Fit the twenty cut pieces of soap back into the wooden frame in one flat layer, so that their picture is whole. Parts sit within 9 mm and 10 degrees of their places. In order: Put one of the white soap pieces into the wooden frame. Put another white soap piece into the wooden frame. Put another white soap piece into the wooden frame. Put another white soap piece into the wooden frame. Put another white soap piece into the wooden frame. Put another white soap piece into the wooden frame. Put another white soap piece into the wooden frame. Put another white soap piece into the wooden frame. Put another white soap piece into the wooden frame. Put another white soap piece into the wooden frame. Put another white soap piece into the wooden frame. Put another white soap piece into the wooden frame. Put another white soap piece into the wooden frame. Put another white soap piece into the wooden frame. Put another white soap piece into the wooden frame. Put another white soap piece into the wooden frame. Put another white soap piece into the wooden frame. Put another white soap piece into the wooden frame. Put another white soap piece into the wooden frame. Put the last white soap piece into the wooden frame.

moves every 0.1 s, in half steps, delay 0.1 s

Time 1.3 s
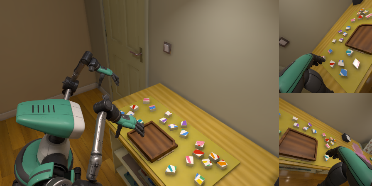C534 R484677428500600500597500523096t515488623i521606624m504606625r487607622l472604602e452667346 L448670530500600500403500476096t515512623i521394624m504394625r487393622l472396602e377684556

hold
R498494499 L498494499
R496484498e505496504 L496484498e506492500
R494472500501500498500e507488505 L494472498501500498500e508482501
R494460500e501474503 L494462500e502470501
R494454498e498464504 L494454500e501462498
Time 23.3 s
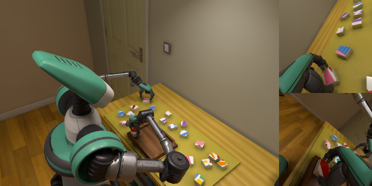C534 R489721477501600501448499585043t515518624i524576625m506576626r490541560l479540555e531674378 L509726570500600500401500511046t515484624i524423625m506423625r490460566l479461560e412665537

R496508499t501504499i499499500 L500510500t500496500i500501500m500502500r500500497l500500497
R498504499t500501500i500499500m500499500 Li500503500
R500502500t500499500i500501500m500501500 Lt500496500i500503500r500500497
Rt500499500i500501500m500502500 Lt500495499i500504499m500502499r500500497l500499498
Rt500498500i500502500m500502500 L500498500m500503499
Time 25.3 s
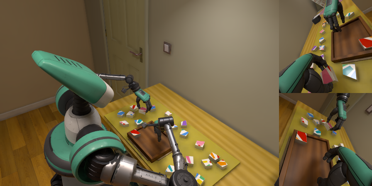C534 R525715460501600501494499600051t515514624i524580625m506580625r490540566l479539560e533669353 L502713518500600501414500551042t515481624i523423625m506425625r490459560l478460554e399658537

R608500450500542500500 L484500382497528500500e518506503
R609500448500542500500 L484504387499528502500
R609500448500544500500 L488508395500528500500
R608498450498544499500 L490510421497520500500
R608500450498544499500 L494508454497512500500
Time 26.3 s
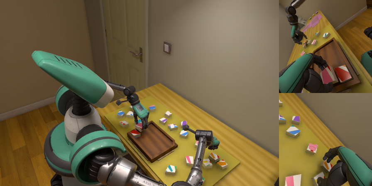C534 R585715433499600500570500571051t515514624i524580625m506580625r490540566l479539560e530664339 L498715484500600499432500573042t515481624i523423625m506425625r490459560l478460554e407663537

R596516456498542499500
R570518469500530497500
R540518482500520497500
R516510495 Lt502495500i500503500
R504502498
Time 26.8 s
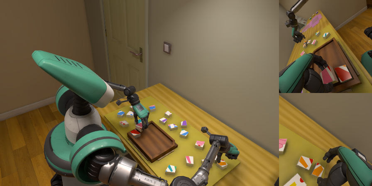C534 R604719424499600500588501548051t515514624i524580625m506580625r490541566l479539560e531665344 L498715484500600499432501573042t515481624i523423625m506425625r490459560l478460554e407663537

R498500499500500500500
hold
L500500500500502500500
L502510501t499495499
L502520501499502502500
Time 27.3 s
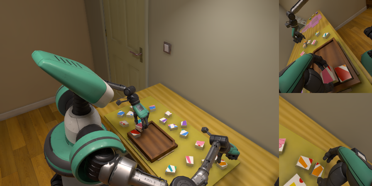C534 R604719424500600500588501548051t515514624i524580625m506580625r490541566l479539560e531665344 L498715484500600499433501574042t516481625i524423626m506425625r490459560l478460554e407663537

L502524501
R500498500 L500522500
L497520500
L496518499
L494512498
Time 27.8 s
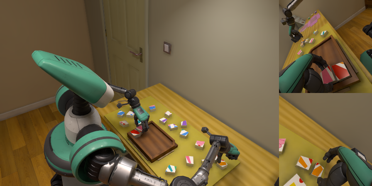C534 R604719424500600500588501548051t515514624i524580625m506580625r490541566l479539560e532665344 L498722484499600499433500574042t515481624i524423626m506425625r490459560l478460554e407665537

L494506498
L494502498
Lt501496500i500502500
L498500499t500499500i500501500m500501500
R500502500 L498502499t500501500i500499500m500499500
R499520502 Lt500501500i500499500m500498500
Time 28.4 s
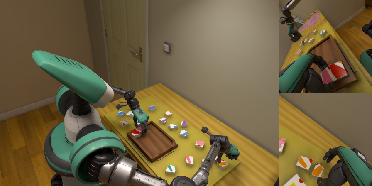C534 R604719424500600500588501548051t515514624i524580625m506580625r490540566l479539560e532665344 L497723484499600499433500574043t515482625i524423626m506425625r490459560l478460554e407665537

R496538502t500503500i500498500m500498500 Lt500502500i500498500m500498500
R496542502t500508500i500492500m500492500 Lt500503500i500497500m500497500
R499536502t500501500i500498500m500498500 L500498500t500506500i500495500m500494500r500500501l500500501
R500522500t500505500i500498500m500498500r500500498l500500498 L500492500i500496500m500495500r500500502l500500502
R500510500t500504500i500499500m500499500r500500497l500500497 L500486500i500498500
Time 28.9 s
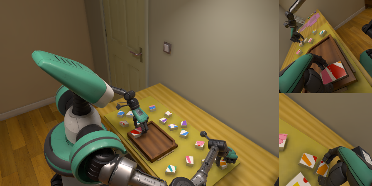C534 R604727425500600500588501548041t515519624i524575625m506575625r490541566l479539560e531669345 L497723484499600499433500574050t514485625i524419626m506421626r490459560l478460555e407665537

Rr500500497 L498472499r500500502l500500502
R498500499t500504499i500498500m500498500r500500497l501500497 L500460500500498500500t501497500i500502500m500503500r500501504l501501504
Rt500504499i500497500m500498500r500500497l500501498 L511468508500490500500t501496500i500501500m500502500l501501503
R501498498 L524484518500478500500t501494500i500502500m500502500r499500500l501501500
R500490500r500501498l500501499 L539492528500460500500t500499500r499500501l500500501
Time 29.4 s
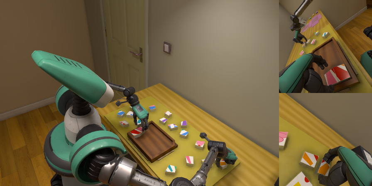C534 R604728425500600500588500548038t515521624i524575625m506574625r490540562l479539556e531669346 L498716484500600499431501572053t515486625i524418626m506420626r491460565l479461559e406663537

R500478500i499497500e504486495 L550492534500444500500t500496499i500503499m500503499r500500499l500500499
R500462500t501504500 L553492536500438500500t500502500i500502500m500501500r500500502l500500501
R496452502 L553496539500436500500
R475460511 L555498540500434500500
R450474521 L555500540501434498500
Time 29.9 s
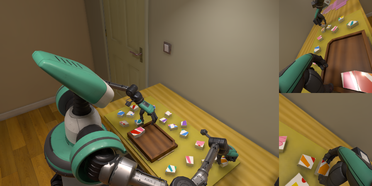C534 R604721425500600500588500548038t515521624i523575626m506574625r490541560l479540555e532666344 L510715494500600499405500530049t515484624i524421625m506421625r490460566l479461559e411665537

R422480532i500496499m500497499 L555500537503436500500e551520495
R398478542 L555500537502436501500e559520491
R387480546500502500500 L555500540502436501500e564524487
R384482547 L555504540503436500500e567526482
R383488549499500502500 L551514535503434500500e571526477
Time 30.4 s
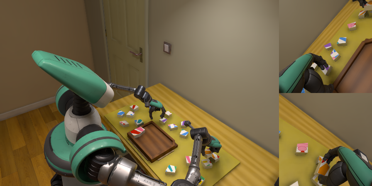C534 R582715434501600500588499547037t515521625i524574625m506573625r490541560l479540555e530665341 L525715504500600499404500471050t515486625i524421626m506421625r490460566l479461560e425671535

R385490550 L546518531502438501500
R386496548 L534518525502454501500
R384498547t500506499i500497500m500499500e510510544 L519514514502470501500
R383498549e510510557 L508508506500484500500
R385498550e509514569
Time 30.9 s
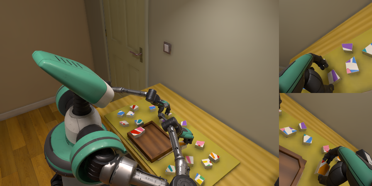C534 R550713446500600500588500547037t515521625i524574625m506573625r490541560l479540555e532667348 L536719512500600500429500430050t515486625i524421626m506421625r490460566l479461560e440676529

R383500549e506518576
R384500547e500518584
R386500548
R387500546
R388504545
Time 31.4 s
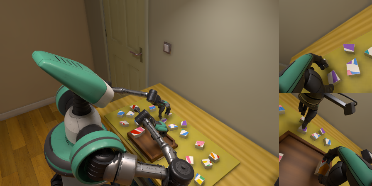C534 R519713459500600500588500547037t515521624i524574625m506573625r490541560l479540555e533672369 L536719512500600500430500428050t515486625i524421626m506421625r490460566l479461560e440677529

R397508544498502499500e471518598
R425510532e474510573
R454508519
R480506507
hold
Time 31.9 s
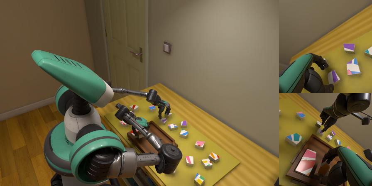C534 R496714469501600499589499546037t515521624i524574625m506573625r490541560l479540555e527676391 L536719512500600499430500428050t515486625i524421626m506421625r490460566l479461560e440676529

hold
hold
R498508499502502501500 L500518500
R497518498504504501500 L502536501500498500500t500497500i500503500m500503500
R498524496 L503540500t500492500i500509500m500509500
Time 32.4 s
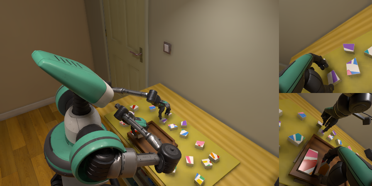C534 R495715469500600500589500546037t515521624i524574625m506573625r490541560l479540555e526677391 L536720512500600500430500428050t515486625i524421626m506421625r490460566l479461560e440677529

R500524497 L501534498t500499500i500502500m500502500
R500522500 L500522500t500495499i500503499m500503499r500500498l500500499
R496518502 L500510500t500499500i500503500m500503500r500499500l500501500
R493512502 Lt500496500i500505500m500505500r500499500
R495506504t501504500 Lt500496500i500504500m500504500r500500501l500500501
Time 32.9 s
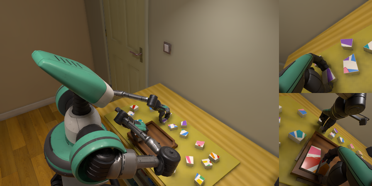C534 R494722469500600501589499545037t515521624i524574625m506573625r490541560l479540555e525680390 L537728512500600500431500428038t515480624i524427625m506427625r490460565l478461559e440680528

R498504503t500501500i500499500m500499500 Lt500499500i500501500m500501500
Rt500499500i500501500m500501500 L498498499t500495499i500502499m500502499r500500498l501499498
Rt500499500i500502500m500502500 L498490499r500500497
Rt500498500i500502500m500502500 L500478500t500494499i500503499m500503499l501500497
R498500499t500497500i500503500m500503500 L500462500r500500497l500500497
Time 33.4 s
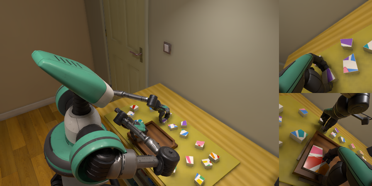C534 R494723469500600501589499545039t515521624i524576626m506574625r490541560l479540555e525681390 L536727512500600500431500428036t515479624i524429625m506429625r490459565l479461558e440680528

Rt500492500i500505500m500505500r500500501l500500501 L498452499500502500500r500500497
R498494499t500491500i500504500r500500502l500500502 L494458495503512500500
R500486500t501492500i500502500r500500503 L485472489500524500500r500499498l500499498
R500470500t501498500r500500503l500500502 L473474483500544500500
R495458496t500502500i500499500m500499500l500500502e507476510 L465472477500560500500e442470529
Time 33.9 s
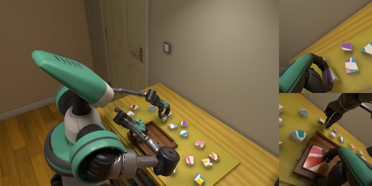C534 R494722469500600501589499545053t515512624i524581626m506580625r490541562l478540556e525680391 L535718511500600500425500434036t515479624i524429625m506429625r490460561l479460555e438676530

R474448471m500499500r500500502e516456512 L460476473500568500500
R453446446499502502500e519440514 L457482471500568500500
R452454440t500501500r500499502l500500501e515436513 L456488468498568499500
R461466452497502500500e509444514 L455494467498570499500
R478480472e505466511 L454498469499570502500
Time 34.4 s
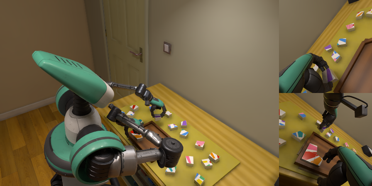C534 R486709460500600501590499544050t515514624i524580626m506579625r490541565l478540558e529668393 L524713503500600500401500489036t515479624i524429625m506429625r490459560l478460554e422669536

Rl501499501e502488504 L455502470499568502500
L457504471497568500500
L457506471498570499500
L458510469500570500500
L461510472499566502500t501494499i499503500
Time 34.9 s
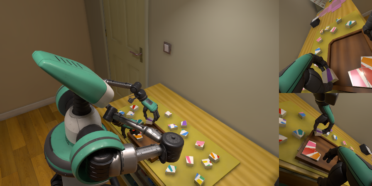C534 R483707457500600500590500543050t515514624i524580626m506579625r490540566l479539560e529664395 L512713495500600500414500551036t515479624i524429625m506429625r490459560l478460554e414665537

L471508479499550502500
L482506487499532502500
L492502494499516502500
L497500498
hold
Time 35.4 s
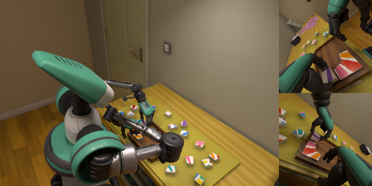C534 R483707457500600500590500543050t515514624i524580626m506579625r490540566l479539560e529664395 L506715490499600500441499581035t515479624i523429626m506429625r490459560l478460554e415667537

hold
L502510501497500500500
L504520501
L503524500497500500500
L500524500
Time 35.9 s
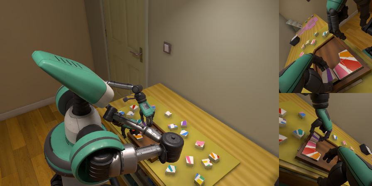C534 R483707457500600500590500543050t515514624i524580626m506579625r490540566l479539560e529664395 L506718490499600499442500581035t515479624i523429626m506429625r490459560l478460554e415668537

L497522500
L497518500
L497512500
L497506500t501496500i500502500
L497502500t500499500i500501500m500501500
